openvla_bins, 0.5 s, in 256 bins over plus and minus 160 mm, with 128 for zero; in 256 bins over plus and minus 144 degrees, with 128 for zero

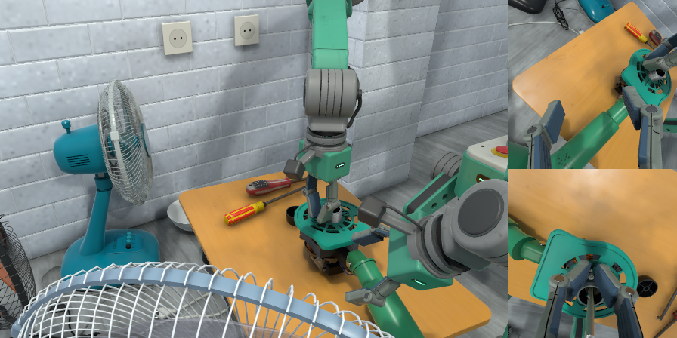R 115 78 752, 0 89 46, -57 -38 73, 8. L 142 133 579, -44 36 82, 22 -85 49, 70. Base. Camera 788, 0 -89 -46

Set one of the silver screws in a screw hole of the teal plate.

123 125 134 128 141 134 1 128 128 128 128 128 128 153 128 128 128
